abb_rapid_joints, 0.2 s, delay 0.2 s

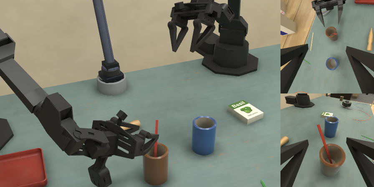R joints 21 30 88 74 72 58, 453 -116 139, -20 91 -37, 96 26 13, 66. L joints 52 13 66 3 62 143, 392 33 303, 35 -52 -78, -93 -12 -34, 66. Camera 1154 -488 734, -76 39 -52, 47 88 -3
T_ROB_R: MoveAbsJ [21.3,30.0,88.3,74.1,72.3,57.9], vmax, fine, tool0;
T_ROB_R: g_MoveTo 65.9;
T_ROB_L: MoveAbsJ [51.8,13.4,65.7,2.9,62.3,142.7], vmax, fine, tool0;
T_ROB_L: g_MoveTo 65.7;

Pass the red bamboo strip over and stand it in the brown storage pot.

T_ROB_R: MoveAbsJ [16.5,24.6,84.7,70.5,79.1,66.4], vmax, fine, tool0;
